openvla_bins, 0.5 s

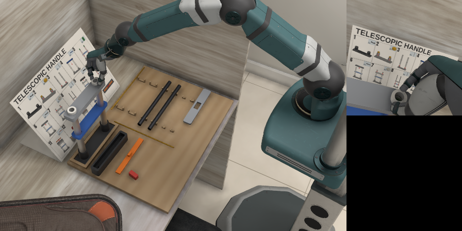R -260 -121 1555, -15 84 53, -72 -46 53, 11, tips 15 29 124, 15 66 125, 6 45 62. Base. Camera 1456, 1 -62 -79

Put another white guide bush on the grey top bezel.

131 130 129 134 106 148 0 128 128 128 128 128 128 128 128 128 128 128 128
